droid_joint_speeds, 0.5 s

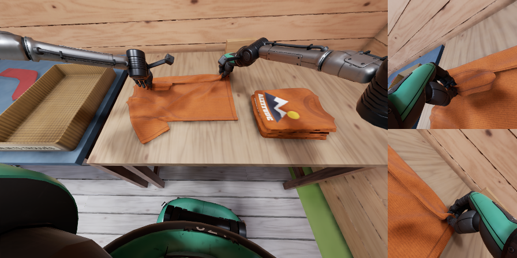R joints 102 12 -112 52 91 -26 17, 738 -2 830, 16 9 -98, 85 49 19, 0, tips 17 47 122, 22 60 126, 4 56 124, -12 53 122, -27 55 109. L joints -52 128 43 107 46 -65 107, 596 320 844, 15 10 -98, -80 -58 -18, 0, tips 15 -46 122, 19 -59 125, 4 -56 125, -12 -53 121, -28 -55 109. Torso joints 188. Base. Head 11 46. Camera 160 16 1220, 53 14 -84, 20 -98 -4

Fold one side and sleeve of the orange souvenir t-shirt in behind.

[-0.04, -0.10, 0.10, -0.19, 0.17, -0.27, -0.24, 1.00, -0.001, -0.015, 0.010, 0.000, 0.004, 0.003, -0.001, 0.003, 0.003, 0.000, 0.000, 0.000, 0.000, 0.002, 0.000, -0.02, 0.00, 0.02, -0.08, 0.22, 0.08, -0.15, 1.00, -0.004, 0.013, 0.010, 0.001, -0.006, 0.003, -0.001, -0.002, 0.001, 0.000, 0.000, 0.000, 0.000, 0.000, 0.000, 0.000, 0.000, 0.000, 0.000, 0.00, 0.00]
